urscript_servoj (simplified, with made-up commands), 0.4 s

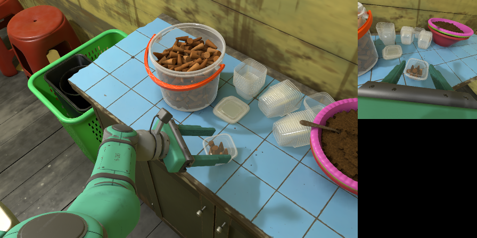R joints -39 85 -126 98 9 -64 -63, 244 738 59, 37 77 -52, 90 -43 1, 81. Camera 537 349 793, -46 42 -79, 73 68 -7
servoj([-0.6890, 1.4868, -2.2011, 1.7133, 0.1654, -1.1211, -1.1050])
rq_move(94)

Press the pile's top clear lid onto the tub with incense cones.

servoj([-0.6828, 1.5017, -2.1915, 1.7251, 0.1936, -1.1111, -1.1170])
rq_move(105)
